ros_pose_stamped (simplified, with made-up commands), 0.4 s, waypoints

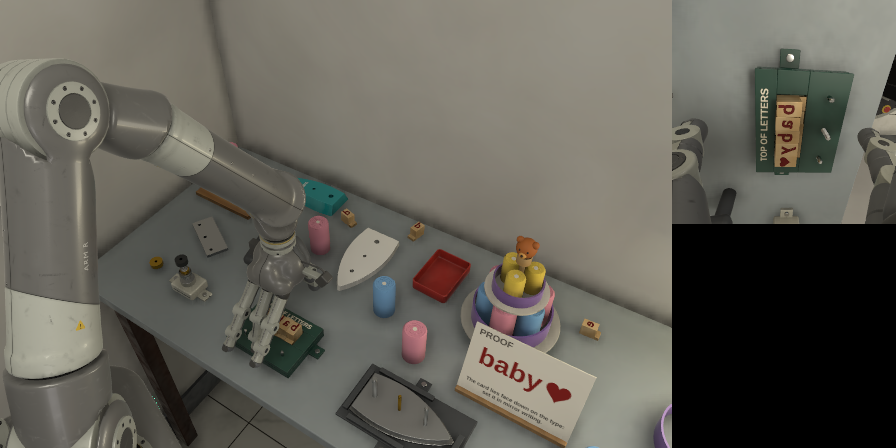R 447 186 73, -5 -2 -100, -94 -33 6, 152, tips 0 -91 176, 30 123 159, 0 88 178, -30 125 157. Base. Camera 141 -470 996, 39 60 -70, 80 -59 -5
pose: {position: {x: 0.4470, y: 0.1860, z: 0.0726}, orientation: {x: 0.816, y: -0.577, z: -0.017, w: 0.023}}
gripper: {position: 0.1523}
thumb: {thumb_x: 0.0000, thumb_y: -0.0906, thumb_z: 0.1764}
index: {index_x: 0.0303, index_y: 0.1226, index_z: 0.1589}
middle: {middle_x: 0.0000, middle_y: 0.0882, middle_z: 0.1784}
ring: {ring_x: -0.0303, ring_y: 0.1249, ring_z: 0.1566}
base: {forward: 0.0000, left: 0.0000, turn_left: 0.000}

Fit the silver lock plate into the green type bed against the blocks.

pose: {position: {x: 0.4471, y: 0.2031, z: 0.1127}, orientation: {x: 0.894, y: -0.447, z: -0.013, w: 0.024}}
gripper: {position: 0.1214}
thumb: {thumb_x: 0.0000, thumb_y: -0.0739, thumb_z: 0.1755}
index: {index_x: 0.0303, index_y: 0.1249, index_z: 0.1567}
middle: {middle_x: 0.0000, middle_y: 0.0678, middle_z: 0.1775}
ring: {ring_x: -0.0303, ring_y: 0.1250, ring_z: 0.1565}
base: {forward: 0.0000, left: 0.0000, turn_left: -0.001}
